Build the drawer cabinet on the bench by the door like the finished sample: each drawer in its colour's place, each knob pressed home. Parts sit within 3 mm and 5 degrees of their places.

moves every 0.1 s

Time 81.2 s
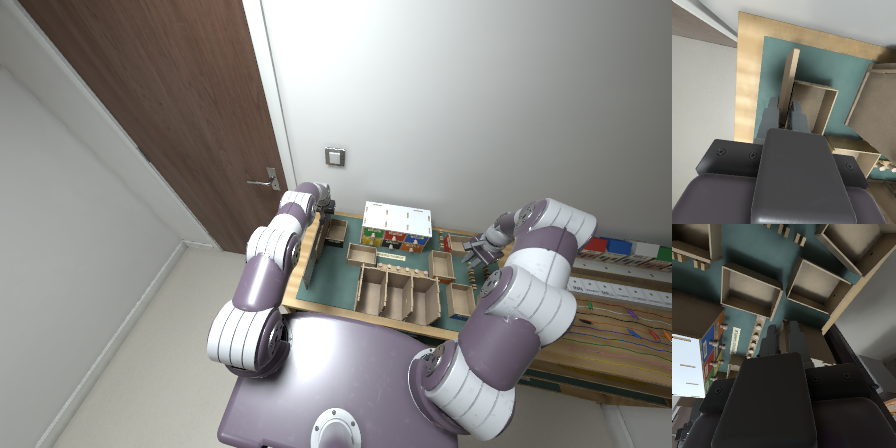C554 R628692342491600495536499407018e603583308 L492712417505597525598500481019e480615346

L499499499
L499499499500500500482
hold
hold
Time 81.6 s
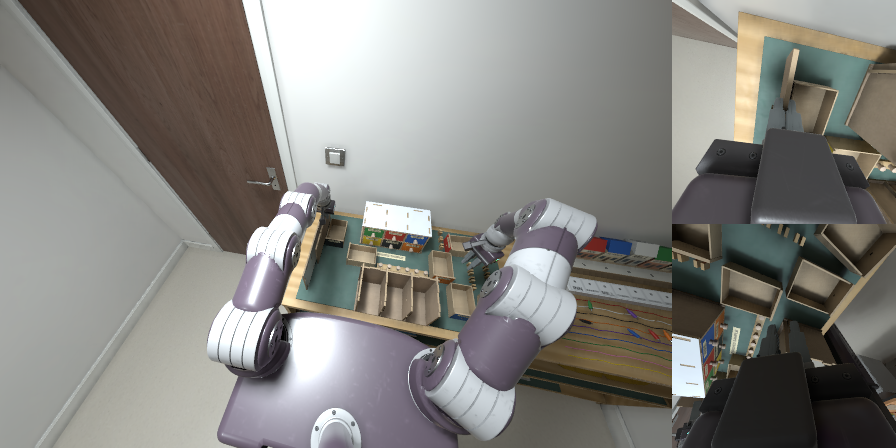C553 R628691342491600495536499407018e603583308 L492712417505597525598500481005e480616347

hold
hold
hold
L499493499
L499487498
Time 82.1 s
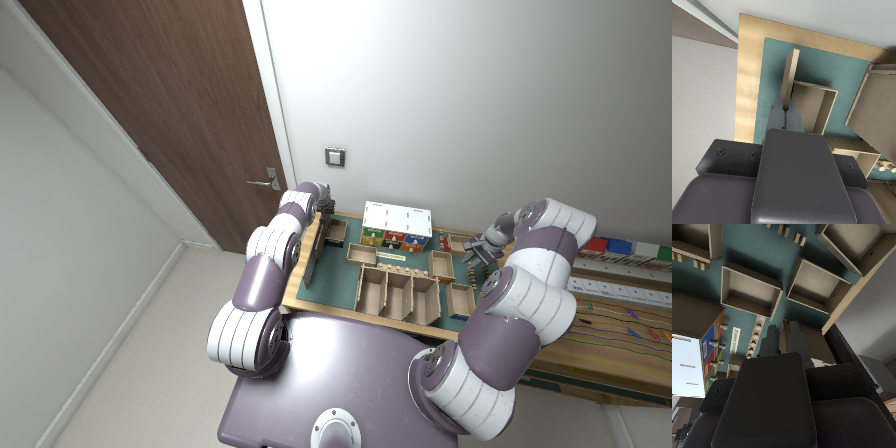C554 R628692342491600495536499407018e603583308 L492711417505597525598500481006e480615347

L499483498
L499484498
L499489498
L499495498
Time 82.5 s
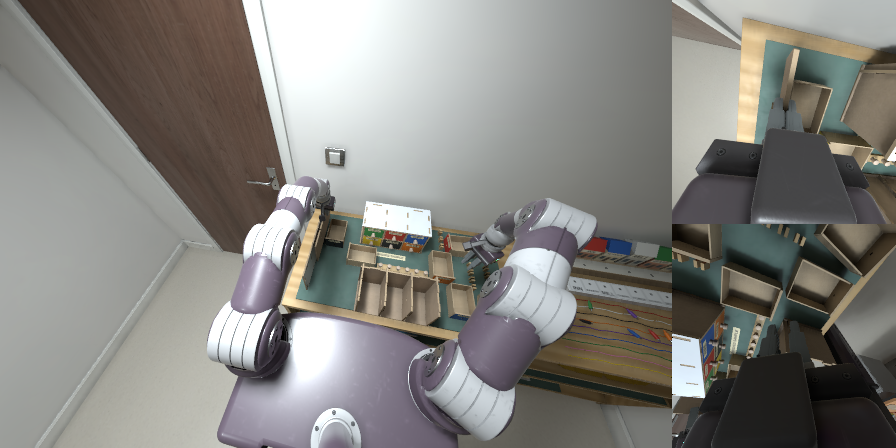C553 R628691342491600495536499407018e603583308 L492706417505597525598500481006e480609347

hold
hold
R495498502503501496512 L502475498501499500500
R490498505506501493500 L505451497503497499500
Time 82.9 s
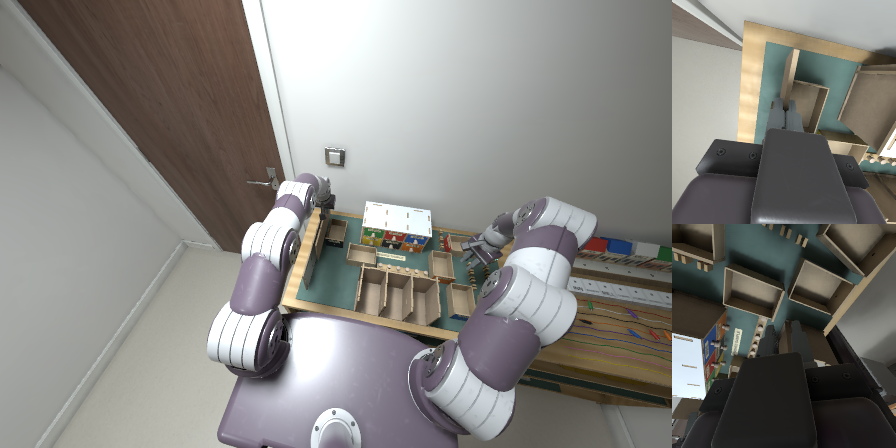C554 R627691343495600498535500407030e602582307 L493700416505596527598500482006e480606345

R488497505507501492500 L508440495505496497500
R487497504508501493500 L509445492507495496500
R487496506508501493500 L510453492508493494500
R487496507509501494500 L510465491509492493500
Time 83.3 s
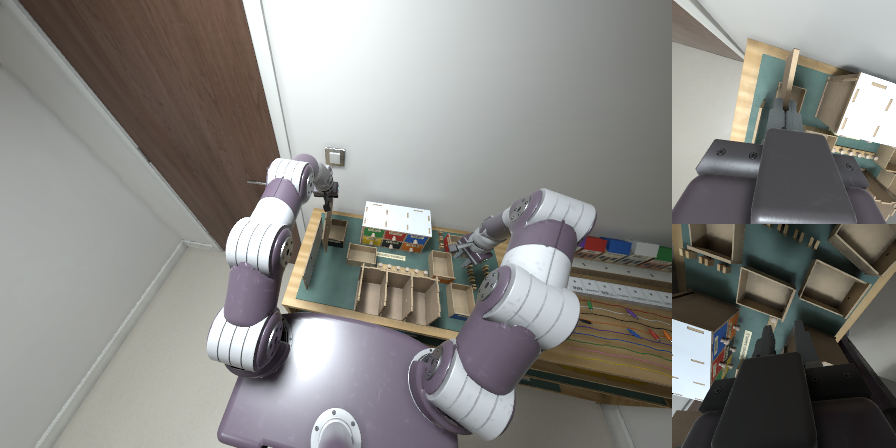C553 R622690346506599509535506406030e596576308 L497679415509592538599495491006e481584340

R486496507509501494500 L510475491509492493500
R485496506509500495500 L511481490509493493500
R485495506510500496500 L510486489508494492500
R486494505510501496500 L510489489508494492500
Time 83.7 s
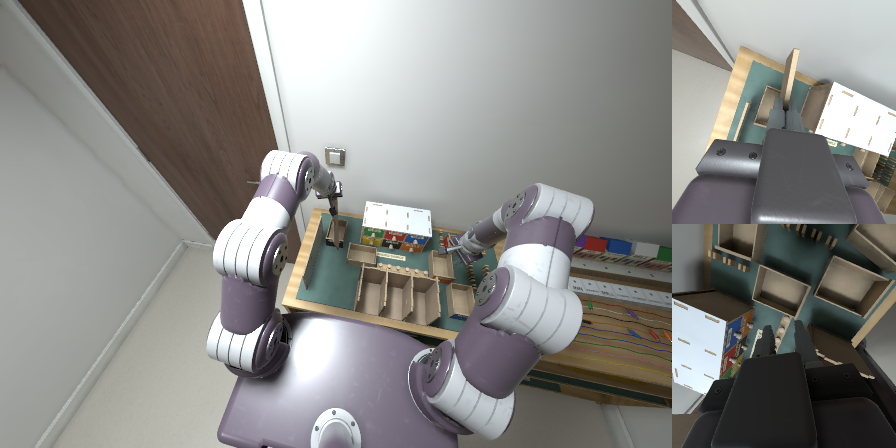C553 R616689349513597522535517408030e591572307 L502672411514585551599484500006e482575333

R486494505510501495500 L510490489507494492500
R485494505510501496500 L510492488507494492500
R485493505510500497500 L508493488507495492500
R485493504511499497500 L507493488507496491500
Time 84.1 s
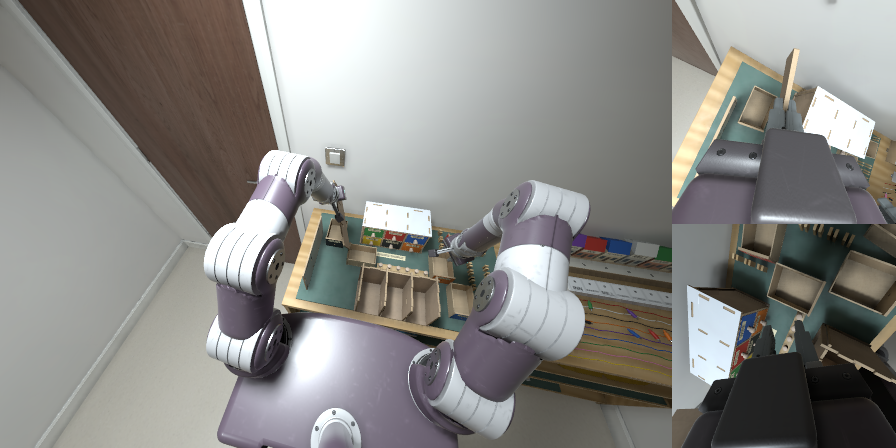C553 R611686352519591536535528411030e587570306 L506669406518576562596472505006e483571329

R486492503511499497500 L506492488507496491500
R486491502511498497500 L505492487507497490500
R482490504512495500500 L508492486505500488500
R476489505513492504500 L514492483503504484500
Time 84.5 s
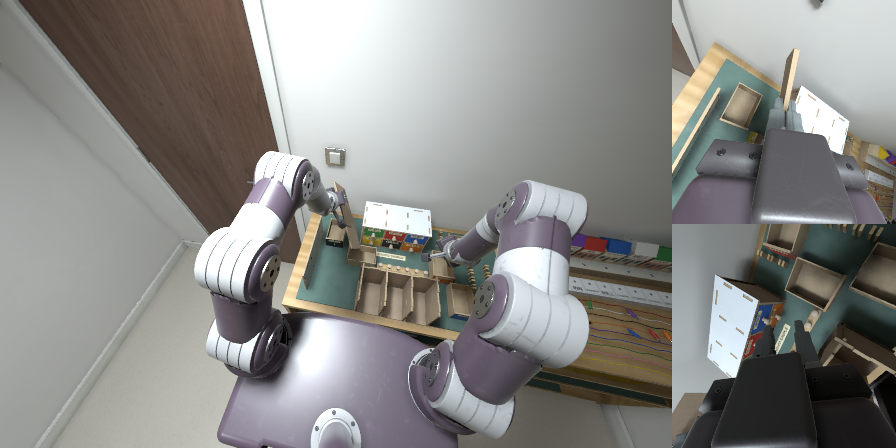C553 R604683354518583552540542419030e584568305 L510666401529567569590456505006e483569325

R473487505513489507500 L516490481502507482500
R472486505513488509500 L515489479500509481500
R472485504513487511500 L513488478499510480500
R473484502513487512500 L510486478498511480500
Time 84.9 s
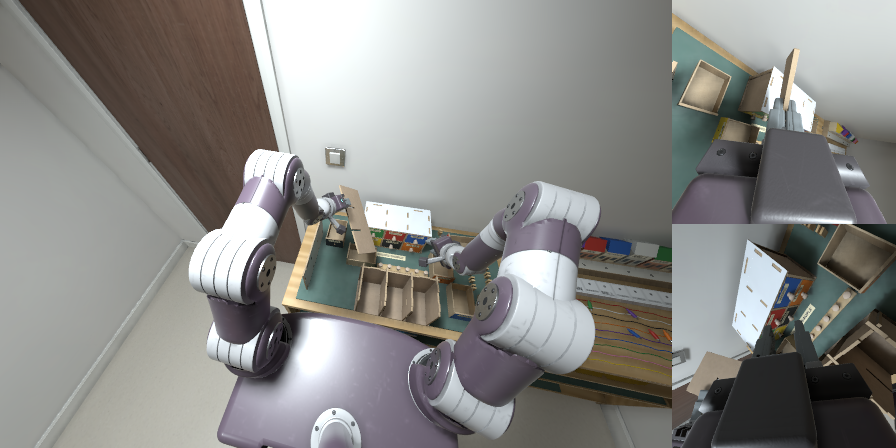C553 R592677356497573568545562436030e585567302 L516661393554555564574433495006e479568325

R474483500512486513500 L509485478497512480500
R474482499511486513500 L508484477496512479500
R474481497511485514500 L507483475494513479500
R474479497511484515500 L506481475494514479500
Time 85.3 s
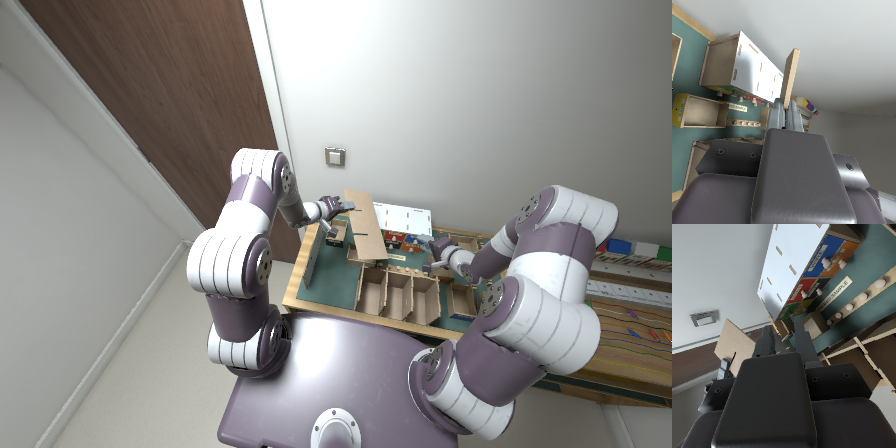C553 R581669356470558576542579457030e590567301 L520654383579539548549413490006e472568327

R474478495510483515500 L505480474493515480500
R473477493510482516500 L503479473492516480500
R473475491510480517500 L501478473492516481500
R474473488509479517500 L499478473492516481500
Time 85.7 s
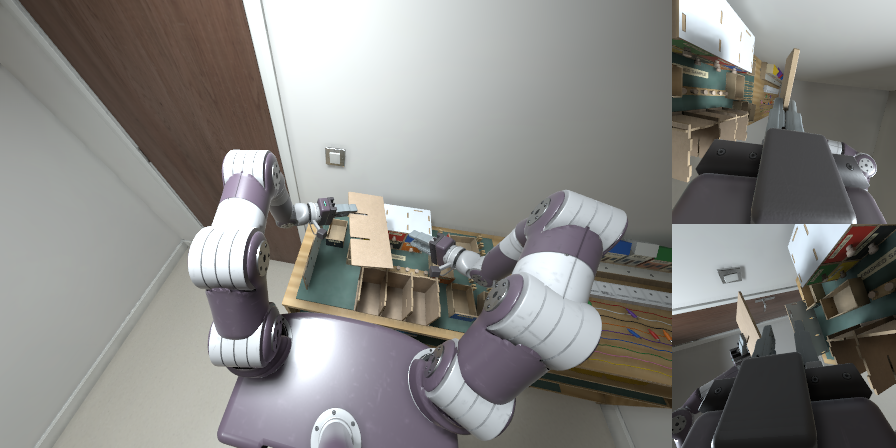C553 R569659353439536570531593479030e595570300 L522646372595518525520402493006e466571330

R475472485508477516500 L498477473491517482500
R476472483507476516500 L497478474492517484500
R478471482505475516500 L497486484495511490500
R479472481504474515500 L498495494
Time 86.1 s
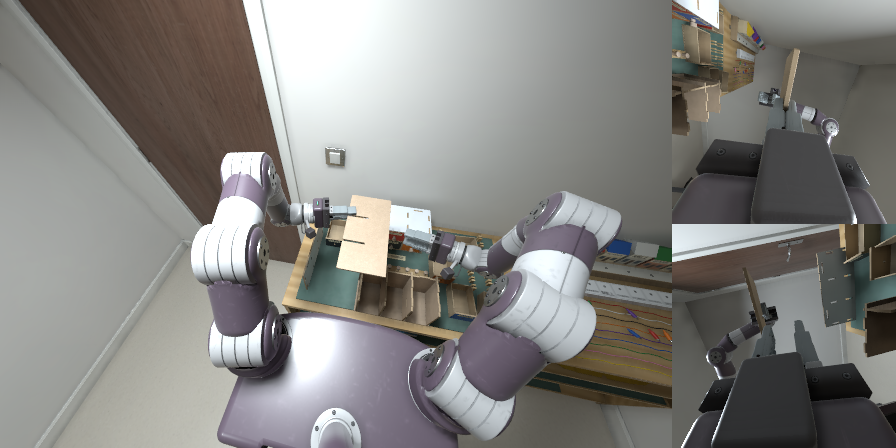C553 R559647346413514547512599494030e598572302 L521639363600501506501400501006e463574333

R481473479504473513500
R485475480503475511500
R491484487501484507500 L500499499500500499500
hold
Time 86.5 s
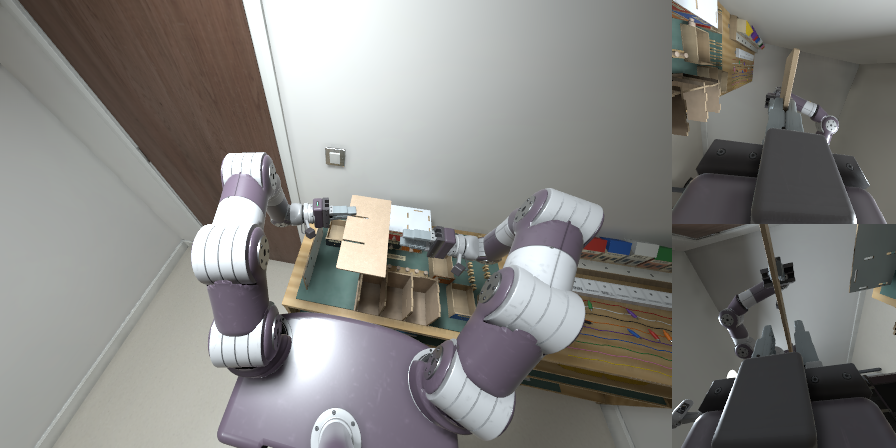C553 R554638340402500521500600499030e596574306 L521639363600501506501400501006e463575333

R500499498501498501500
hold
hold
R489499501501501501500
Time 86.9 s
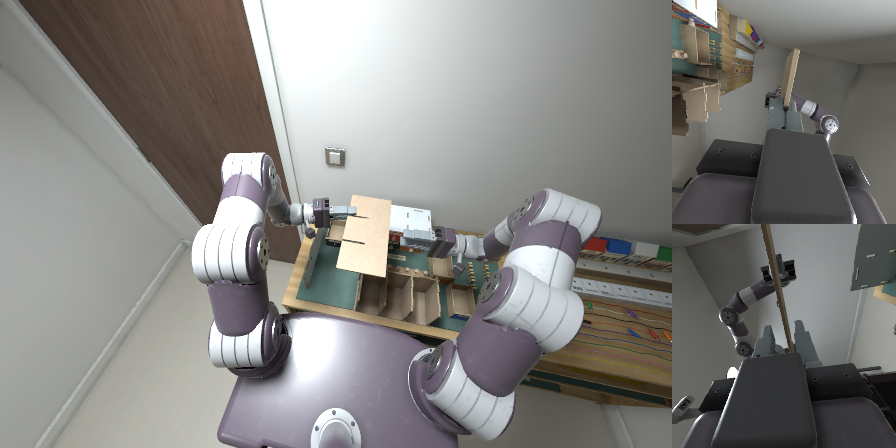C553 R554638340402499520499600500030e596575307 L521639363600501506501400501006e463575333

R479499503 L499499499
R475499504501500501500
R477498504
R479498503
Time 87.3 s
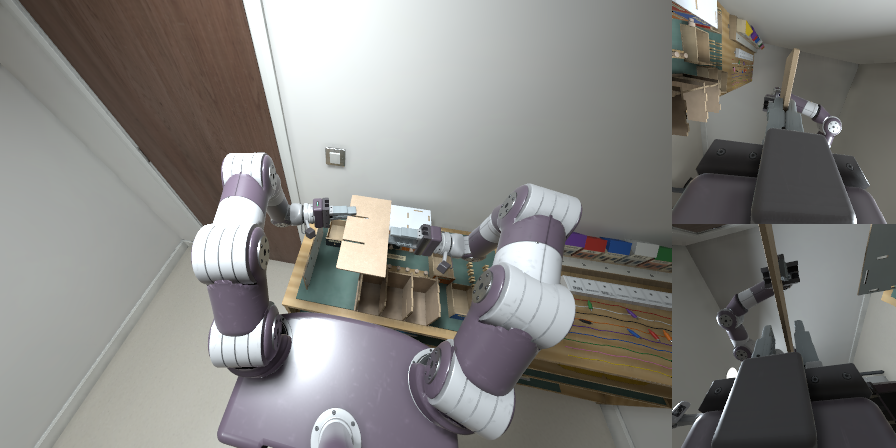C553 R544638342402498520498600501030e591575309 L521639363600501506501400501006e464575333

R481498502
R488499500
hold
hold
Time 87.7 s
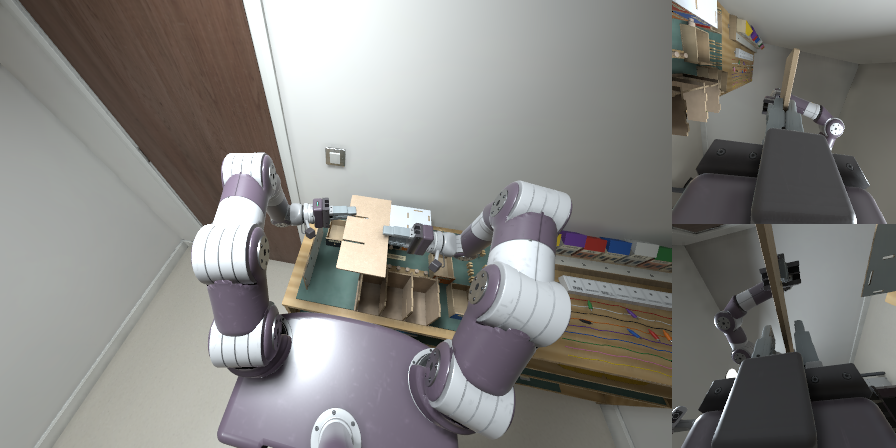C553 R540638343402498520498600501030e587574311 L521639363600501506501400501006e464575333

R500499499500500500470
hold
hold
hold
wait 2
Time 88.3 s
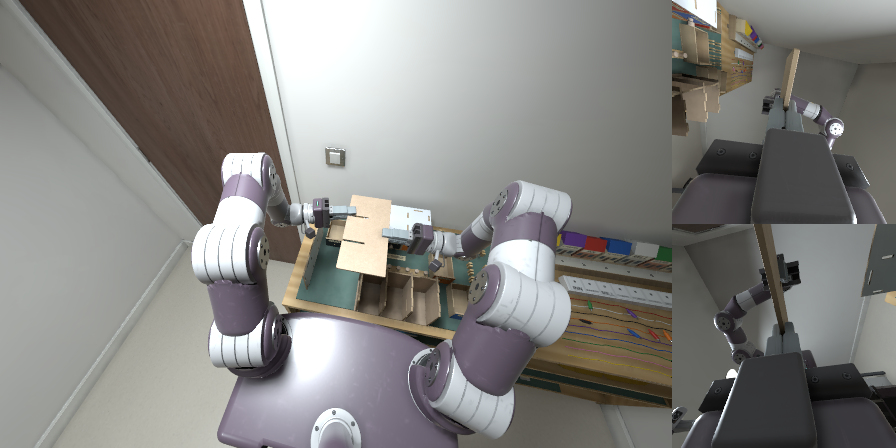C553 R540638343402498520498600500005e587574311 L521639363600500506500400501006e464575333

L500499499500500500518
hold
hold
hold
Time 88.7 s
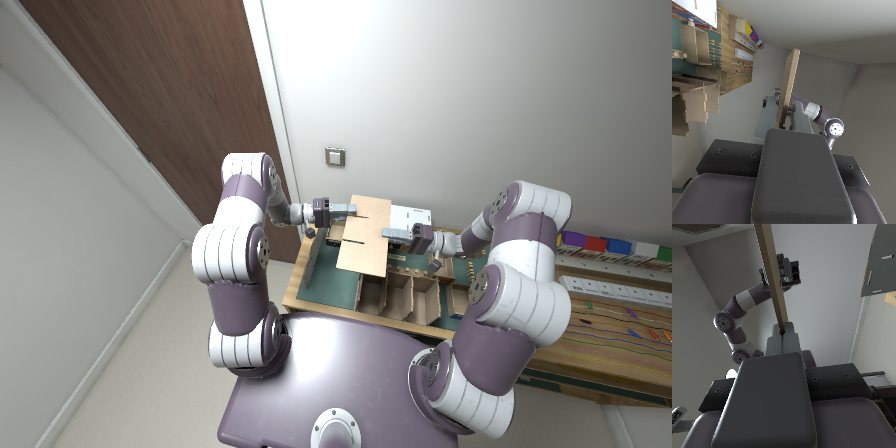C553 R540638343402498520498600501005e587574311 L521639363600500506500400501024e463575333

L488499498
L468499497
L464500497
L478500497
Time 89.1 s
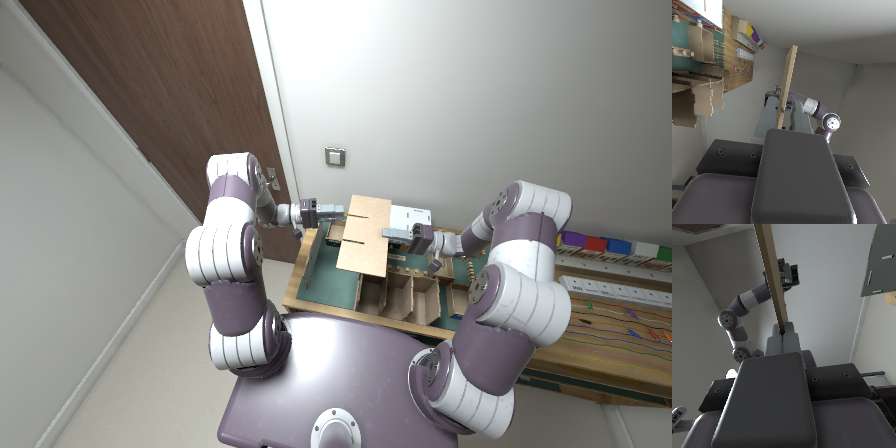C553 R540638343402498520498600501005e587574311 L510639363600500506500400501024e457575333

L494499498
hold
hold
hold
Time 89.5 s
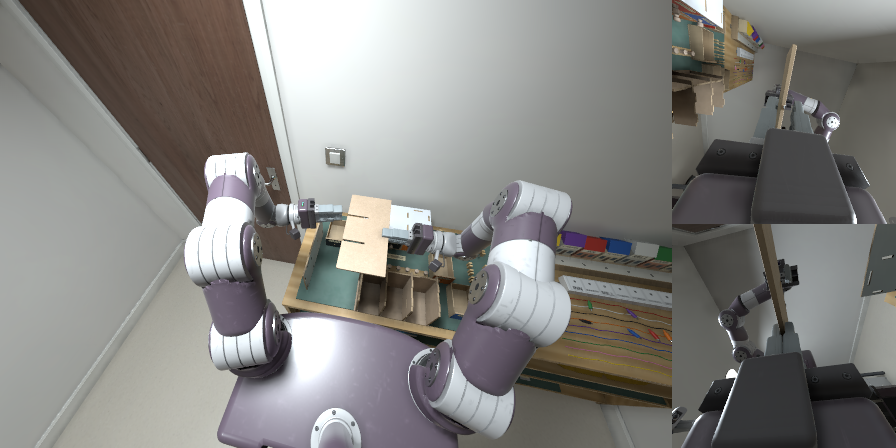C553 R540638343402498520498600501005e587574311 L510639363600500506500400501024e456575333

hold
B496507500
B490519500
B483533500
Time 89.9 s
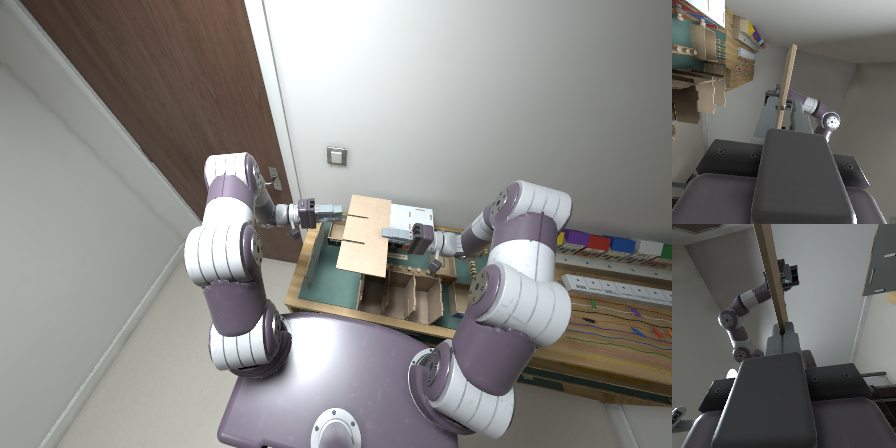C554 R539638342402497520497600500005e586574310 L509639362600501506501400501024e454575332

B478543500
B474551500
B473553500
B474552500
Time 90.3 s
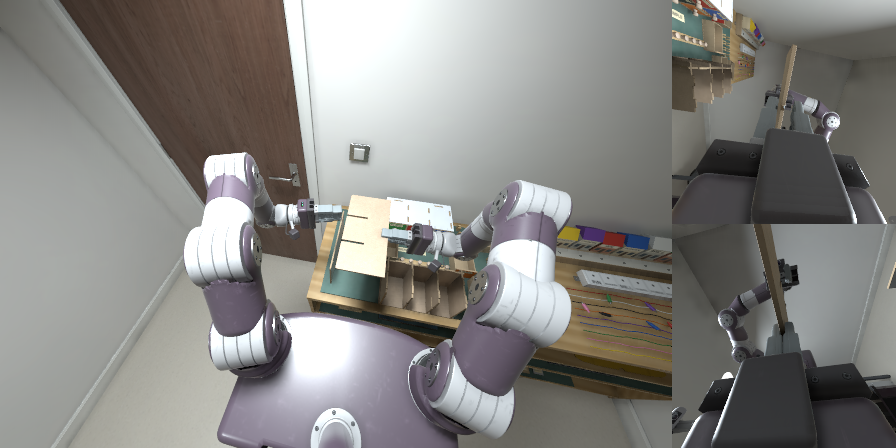C553 R540638343402498520499600501005e591574312 L510638363600500506500400501024e460575334

L505500501500500501500 B476547500
B481538500
L504499499 B487526500
B494513500
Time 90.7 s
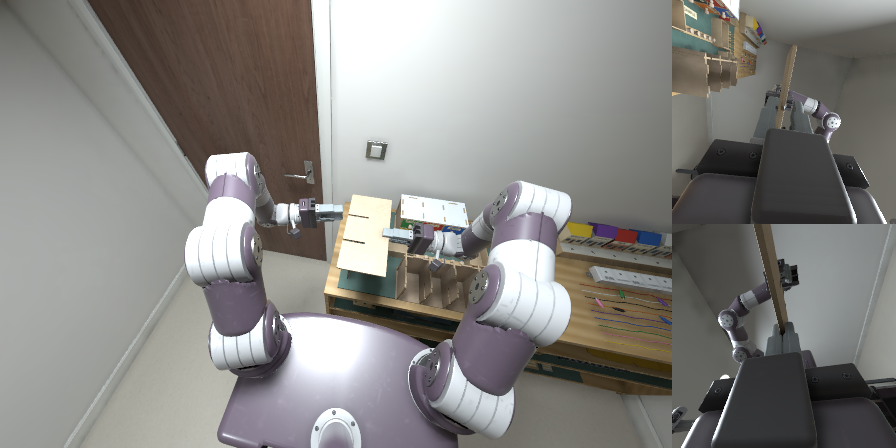C553 R541638343402498520499600501005e591574312 L511638363600500506500400501024e459575334

hold
hold
hold
hold
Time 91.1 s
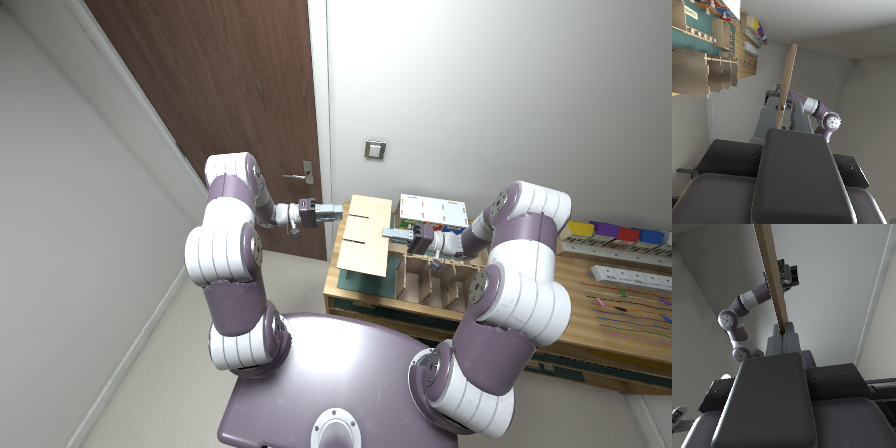C554 R540638343402498520498600500005e586574310 L510639363600501506501400501024e455575332

hold
hold
hold
hold
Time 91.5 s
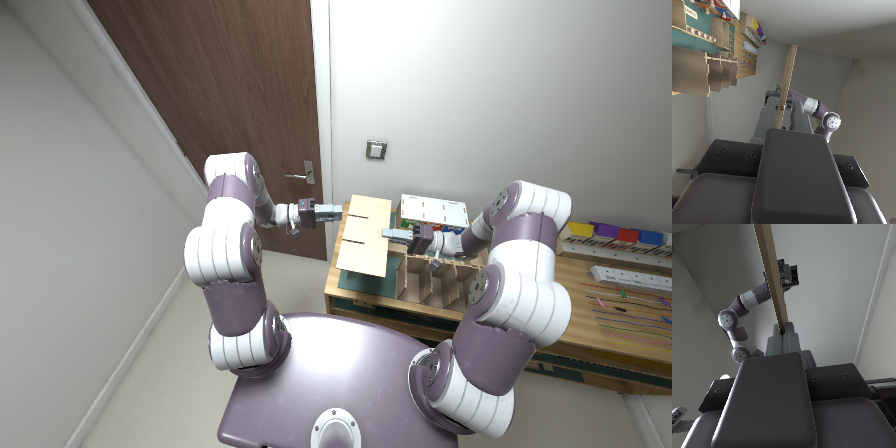C553 R540638343402498520498600501005e588574311 L510639363600501506501400501024e456575333

hold
hold
R521490496497505504500 L520506488501501501536
R542482493494510507500 L540513478502501503500
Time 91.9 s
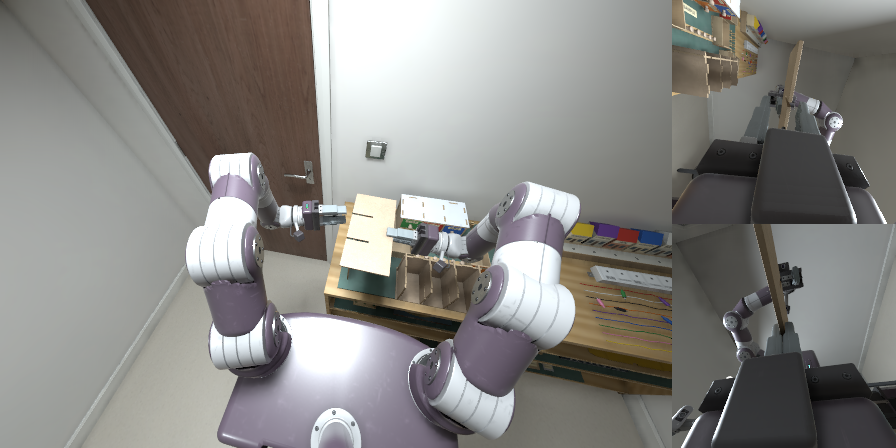C554 R546636342403496525495600497005e590573309 L516641360600502505501400500053e459575332

R554482487493514510500 L552516472503502504500
R555489483493516512500 L553516471504502505500
R551500478493518513500 L550516470504502506500
R546509473494520513500 L548517470504502506500
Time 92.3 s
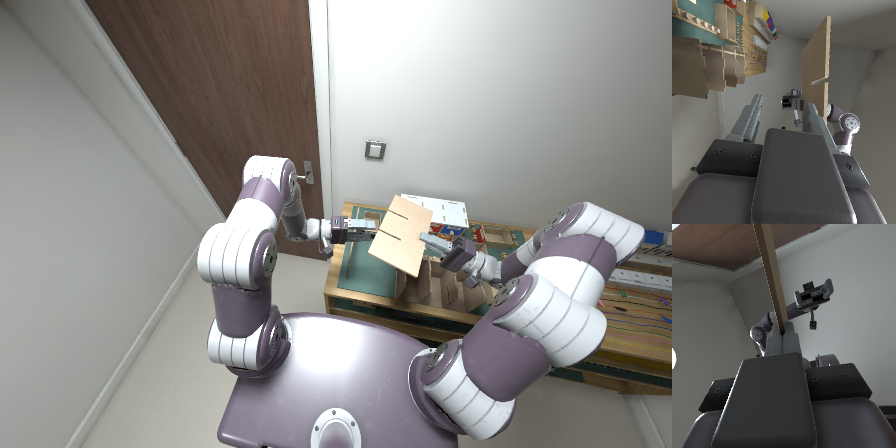C553 R567633335414484549477597491005e604574298 L537648349600509502509401495060e473576332

R540516469495522512500 L546517469504502507500
R535521468496523512500 L545516468505502507500
R533525467497524512500 L545515467506502507500
R533527466497525512500 L545515466506502508500
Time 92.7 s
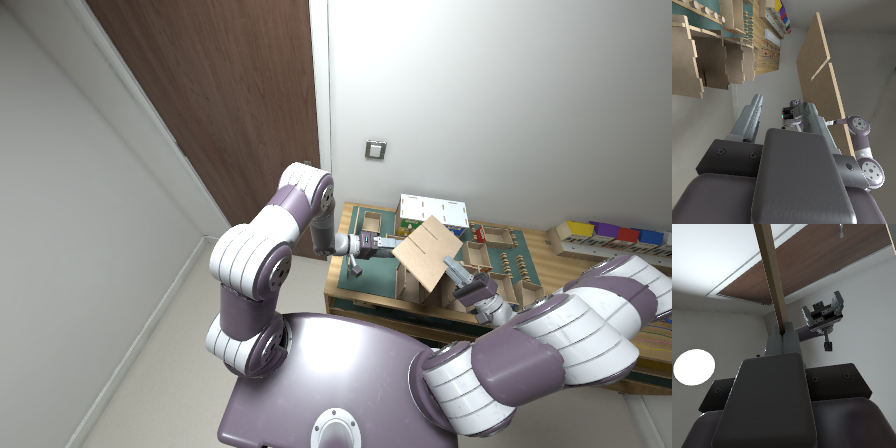C553 R583643322440475576458591497005e621587282 L557655336598519500519403487060e491576326

R534527467497525511500 L544515465506502508500
R535527467497525510500 L543515464506502507500
R535528467498525510500 L542514463507502507500
R534530466499525509500 L539512465507501507500
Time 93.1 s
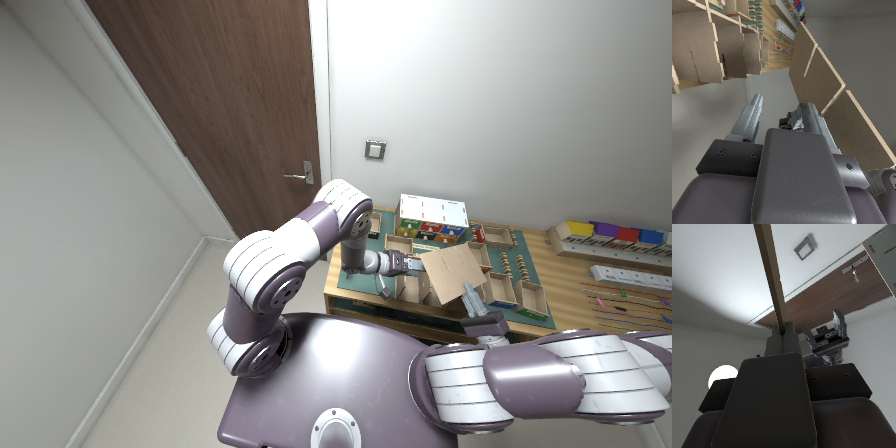C553 R599655308475471592446584512005e629603258 L575661322596529500528407477060e507577315

R533532466499525508500 L524507477
R531534466498524507500
R527537467497523504500
R521541469496522500500
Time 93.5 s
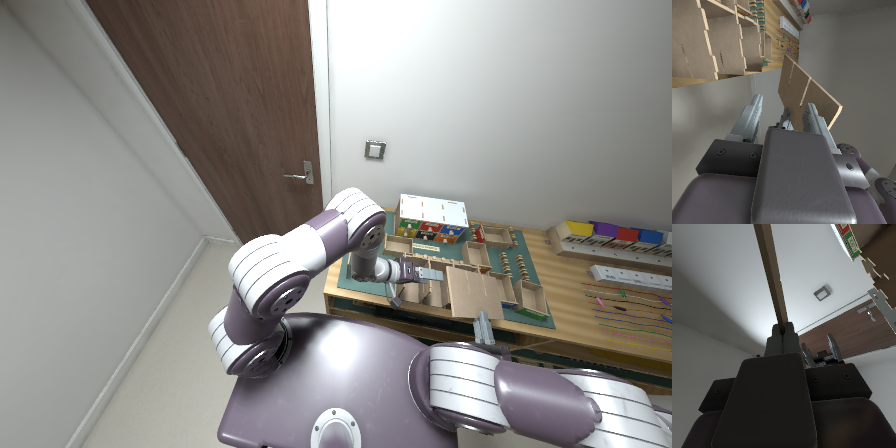C553 R611671294510473596447580528005e627619235 L579663319595531501530408475060e512577310

R510547475494518495500
R500552481491513490500
R491554489489508485500
R483555496487505482500
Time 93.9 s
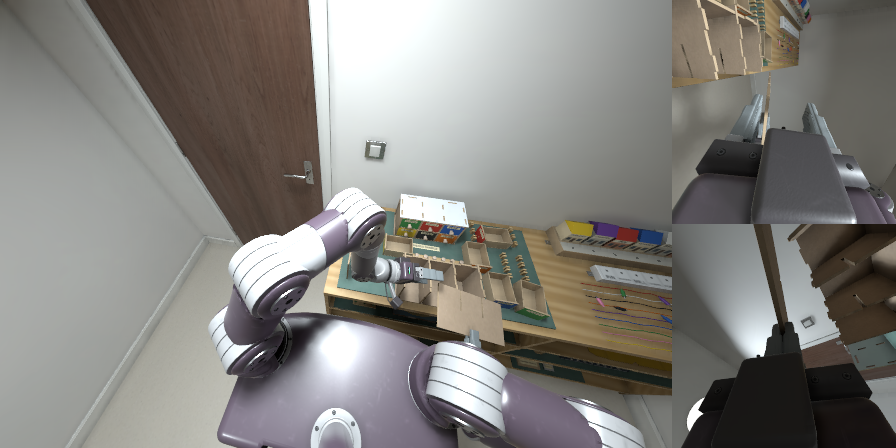C553 R611693287522482596467591525005e618636222 L579663319595531500531408475060e513577310

R478554501486502482500
R477553503486501482500
R476553505486500481500
R478549505486499482500
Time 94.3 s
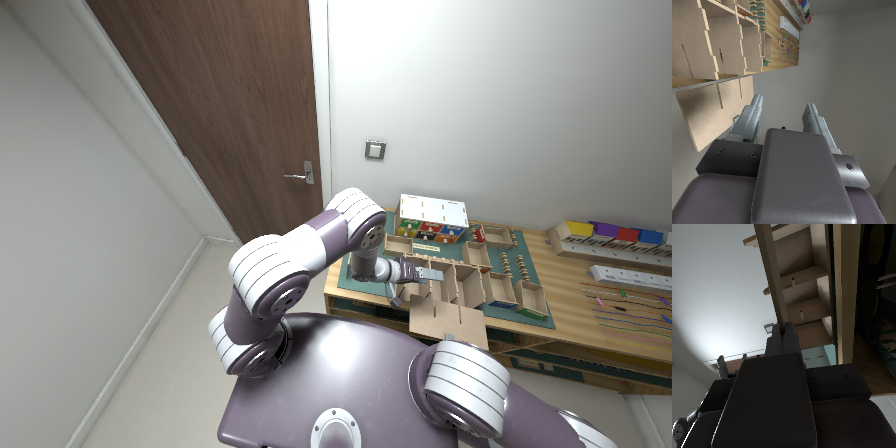C553 R601716289521496598493600506005e608651220 L579663319595531500531408475060e513577310

R486531504491499489500
hold
R498500500
R499498500500500500500
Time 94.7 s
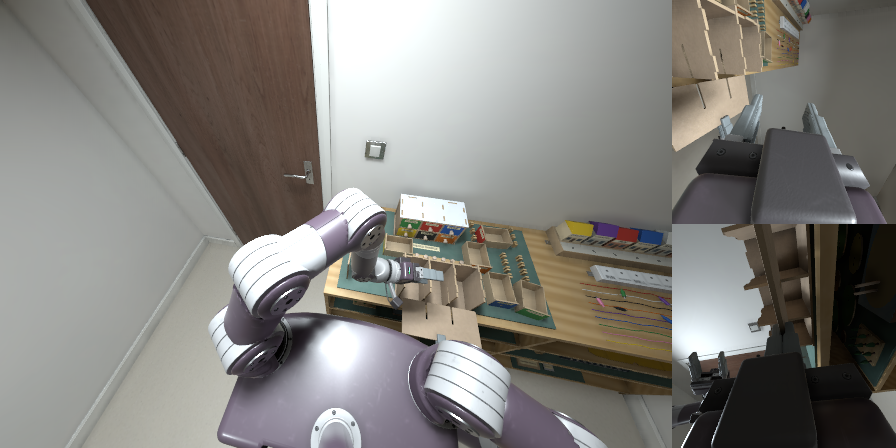C553 R599721289520500598499600500005e605655220 L579663319595531501531408475060e513577309

hold
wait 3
R498499500 L499499501
R498499501 L498499502
hold
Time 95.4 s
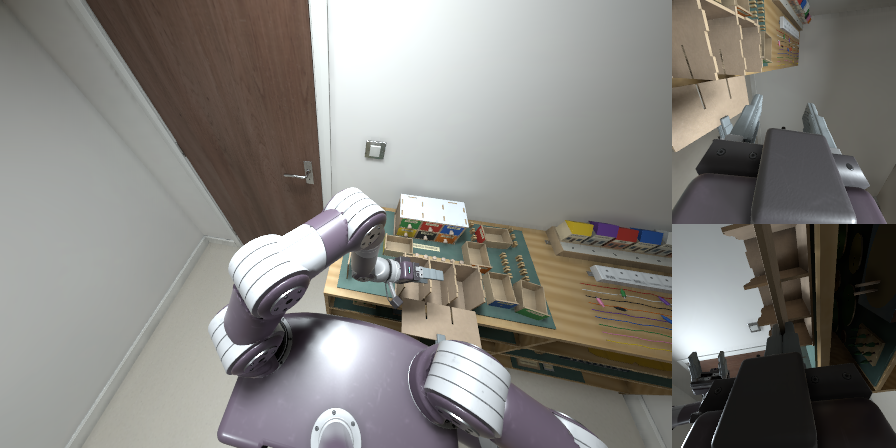C553 R599721290520501598499600500005e605655220 L579662319595531501531408475060e513577310

hold
hold
R497495503502500499500
R495493506
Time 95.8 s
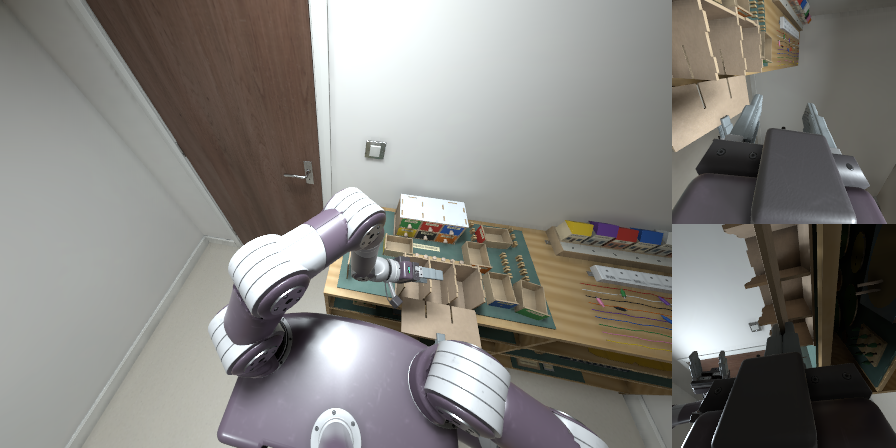C553 R598720291520499598500600501005e605655221 L579662319595531501531408475060e513577310

R496494505502500499500
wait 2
R499499500
hold
R500500503
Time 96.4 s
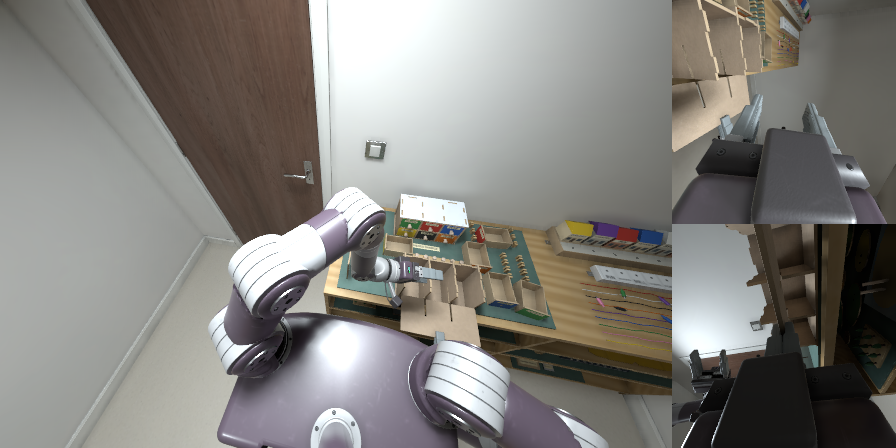C553 R598719291520498598500600502005e605655222 L579662319595531501531408475060e513577310

R501500505
R501500507 L499500500
R501499506
hold
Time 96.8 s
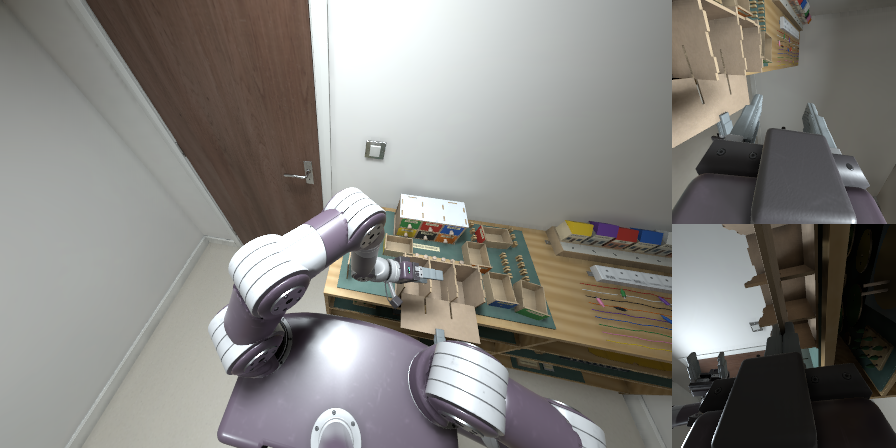C553 R599720294520498598500600502005e607656226 L579663319595531501531408475060e513577310

R499499501
hold
hold
R501498512
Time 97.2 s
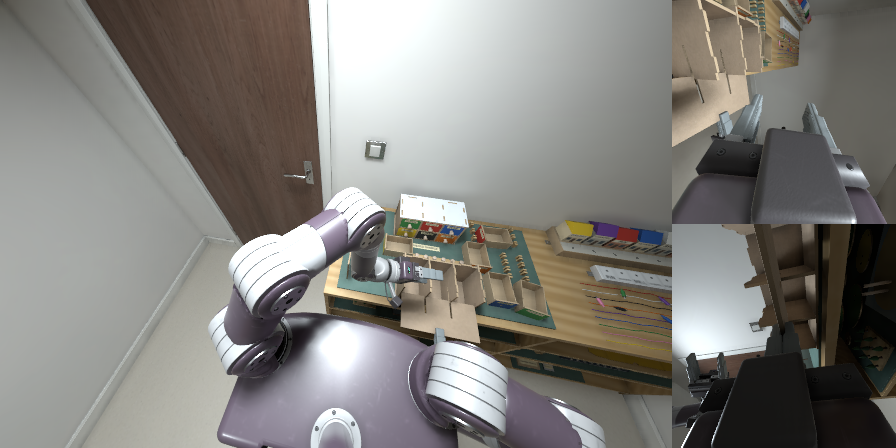C553 R599720294520498598500600502005e607656226 L579663319595531501531408475060e513577310

R504497525
R505497532
R504498530500501499500
R501498519
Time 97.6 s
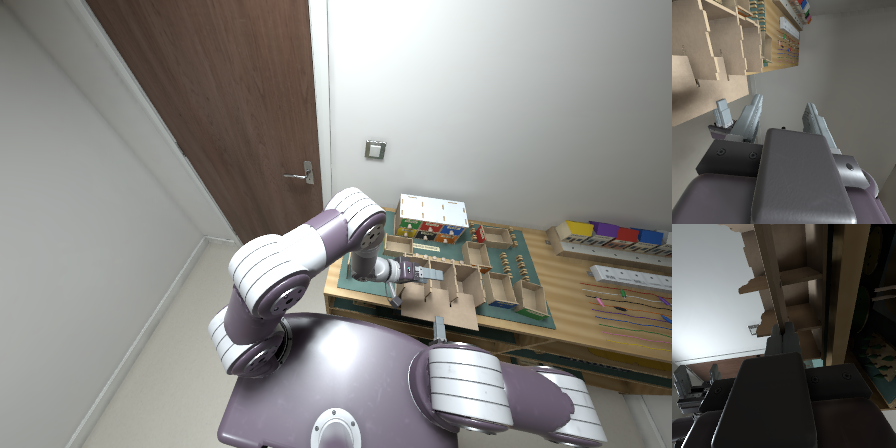C553 R601720305521499598501600501005e612656245 L579663319595531501531408475060e512577309

hold
hold
R499498498
hold
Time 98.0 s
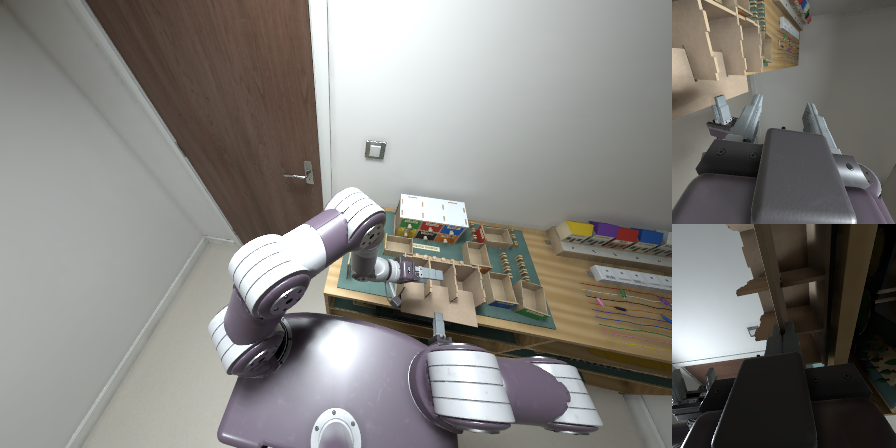C553 R601719307521499598501600500005e613655248 L579663319595531501531408475060e513577310

hold
R500499503
R501499506
R501499507501499501500
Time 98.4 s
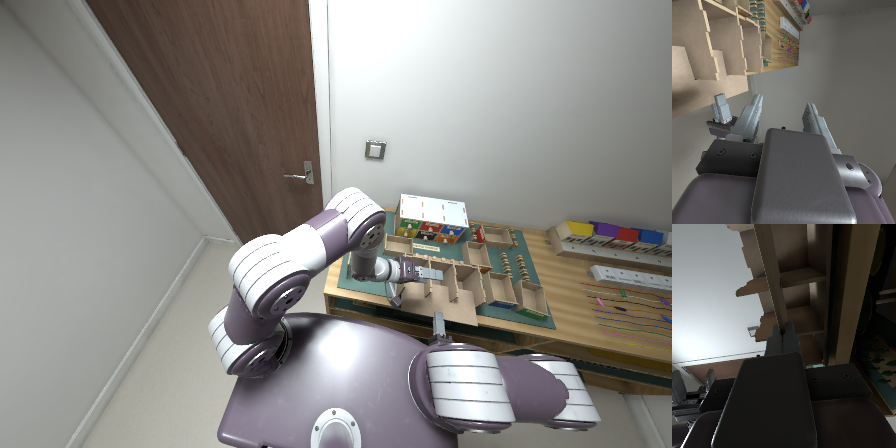C553 R601719308521499598501600501005e613656250 L579663319595531501531408475060e513577310

R501499506
hold
hold
hold
hold
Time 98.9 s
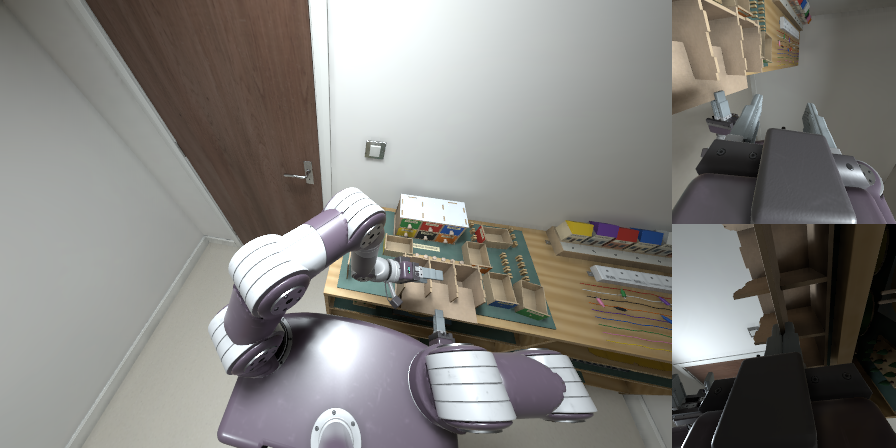C553 R602720310520499598500600501005e613655253 L579663319595531501531408475060e513577310

hold
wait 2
R501498514
R504498528
R505498533
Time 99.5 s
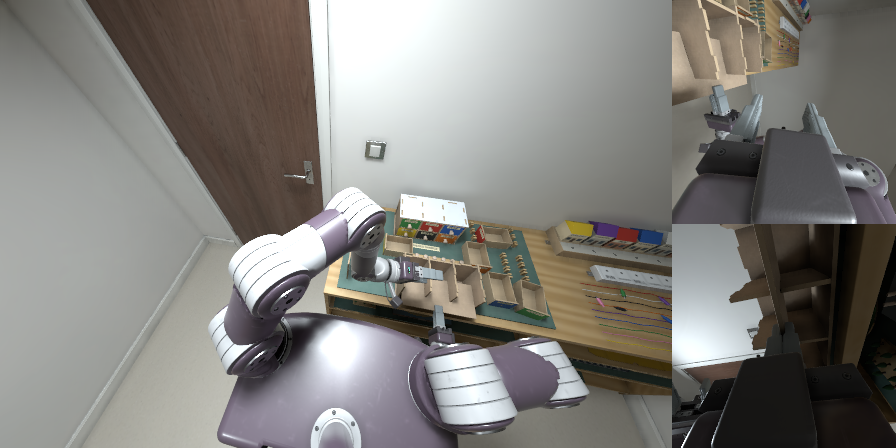C553 R603720316520499598500600501005e613655263 L579663319595531501531408475060e513577310

R504498528501501499500
R502498519
R501497511
R500497504
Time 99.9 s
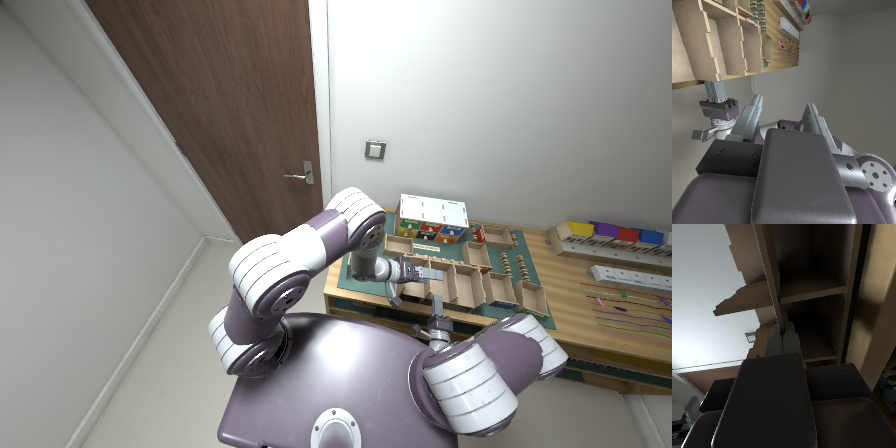C553 R605720324521499598500600501005e610654274 L579663319595531501531408475060e513577309

hold
hold
hold
hold
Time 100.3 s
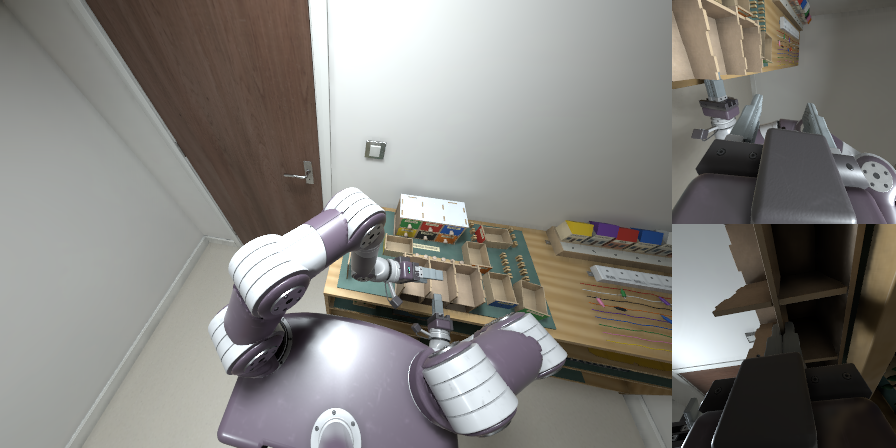C553 R605720324521499598500600501005e610654275 L579663319595531501531408475060e513577309

R499498500500500500513
hold
hold
hold
hold
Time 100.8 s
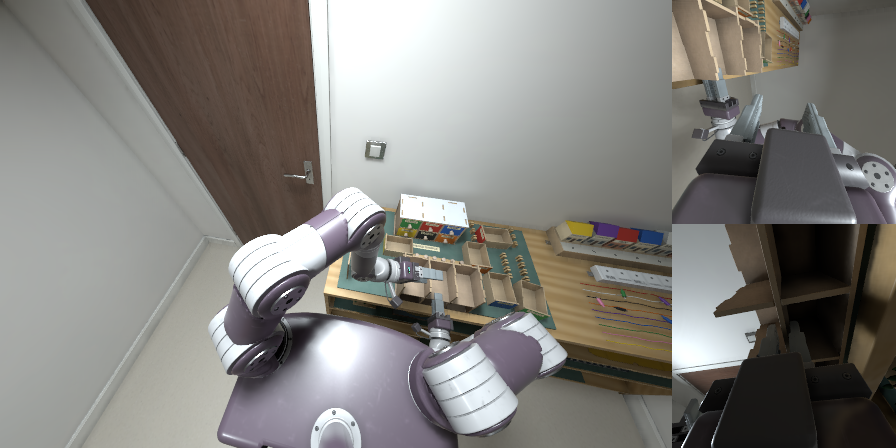C553 R605719324521500598500600500018e611654275 L579663319595531500531408475060e513577309

hold
R497500487 L493508513504495507460
R495499476 L488517527507489514460
R497492474500501500500 L485520532508487517467
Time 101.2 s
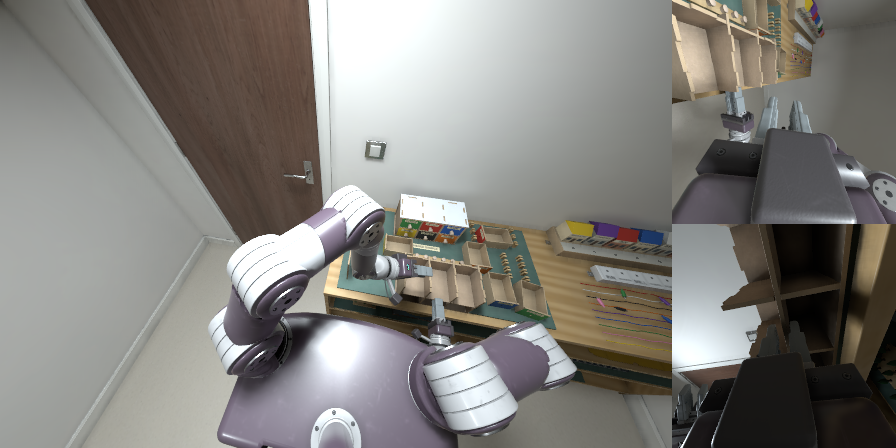C553 R604719318521499598500600501018e612654268 L576668326590543512544414473020e512576309

R502483479500503501500 L484519531508487518500
R510470487500505502500 L483518532507488518500
R517460494500507503500 L482517532506489517500
R521454498500508503500 L480517532505489517500
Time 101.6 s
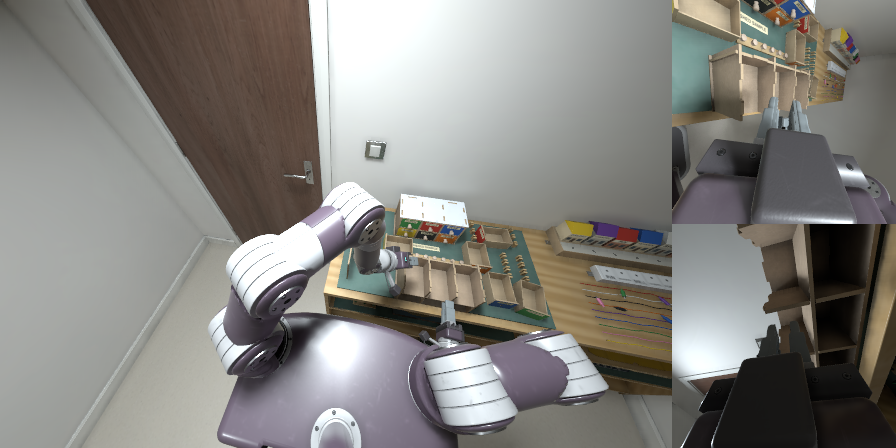C553 R609706314530501595496600500018e618645262 L570676340573561530568431475019e512574310

R521453500500508501500 L480515530504490517500
R524453505501506500500 L479513529503490517500
R528455511501505498500 L478513528502491516500
R530456516501504497500 L478512527500493515500
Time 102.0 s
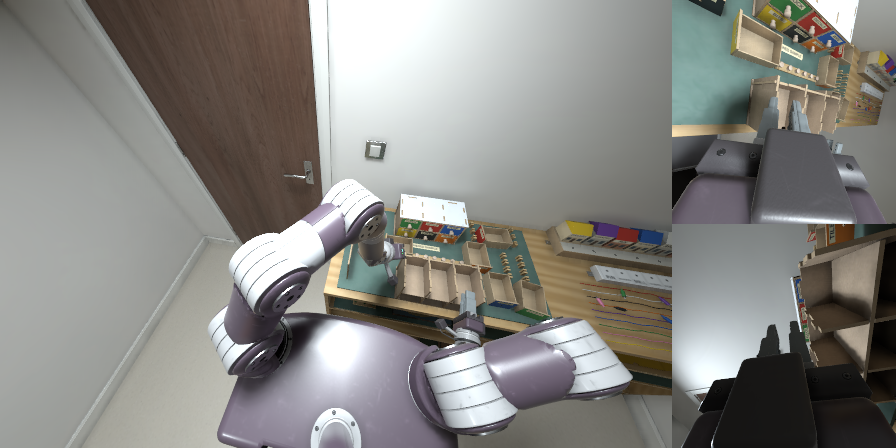C553 R620688316538502593497600499018e623626268 L561682352553575540585450483019e512574311

R528459518502504496500 L479511525498495515500
R517474512 L481509522497497514500
R505490504501501499500 L482508519496499512500
L481507518495500511500
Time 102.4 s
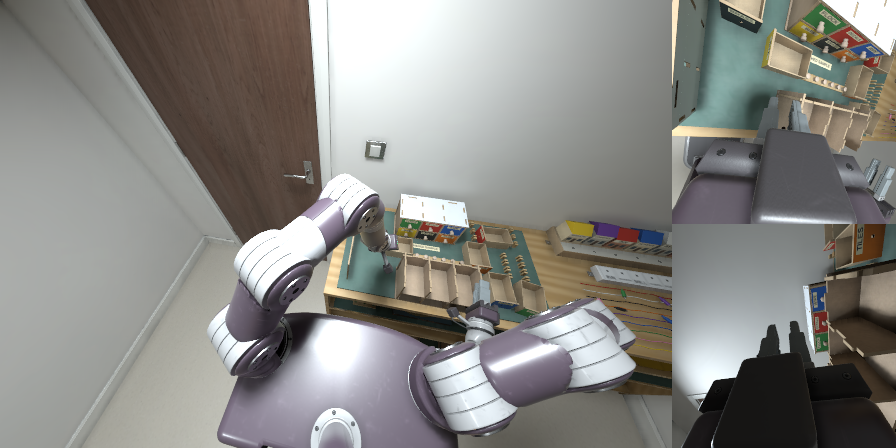C553 R627679320541500591500600500018e624614273 L554686361537586537593466487019e510575315

L481506518495500511500
L480507519494501511500
L480507519494502510500
L478506519494502510500
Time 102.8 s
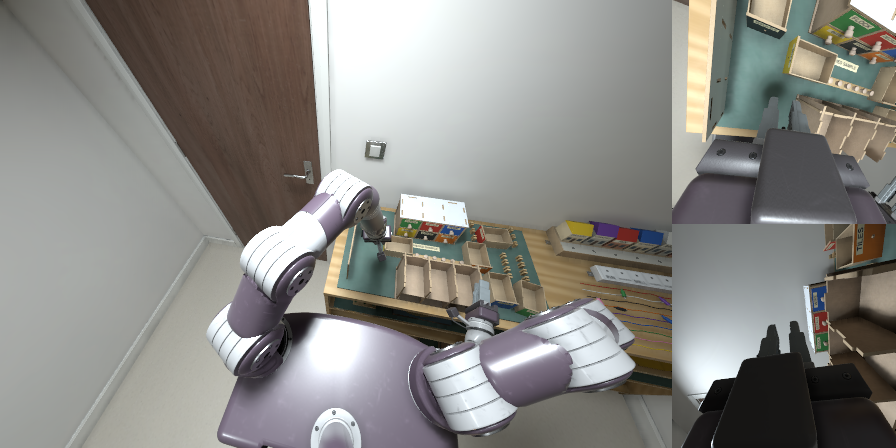C553 R627679320541500591500600501018e624614274 L546690369523593528597479488019e508577322

L477505518494502509500
L478504517493502509500
L479503517493502508500
L479503517493503508500
